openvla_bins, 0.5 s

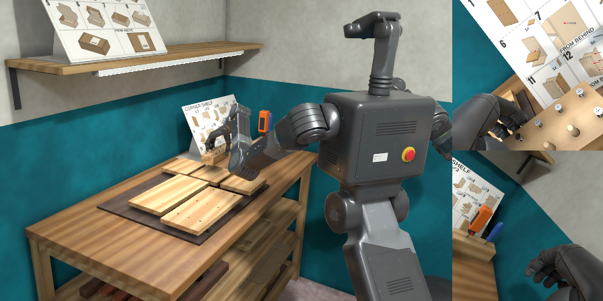R 548 -169 1708, -27 73 63, -50 -66 56, 70, tips 15 4 124, 21 89 125, 4 89 125, -12 90 122, -28 91 108. L -29 5 1726, -2 94 34, 85 20 -48, 54, tips 16 -11 124, 21 -80 125, 4 -80 125, -13 -79 121, -27 -79 109. Base. Camera 689, 3 -94 -34

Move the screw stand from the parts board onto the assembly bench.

129 128 128 128 128 128 187 128 128 128 128 128 128 128 128 128 128 128 128 128 128 128 186 125 176 129 130 128 104 128 128 128 128 128 128 128 128 128 128 128 128 128 128 128 128 128 128
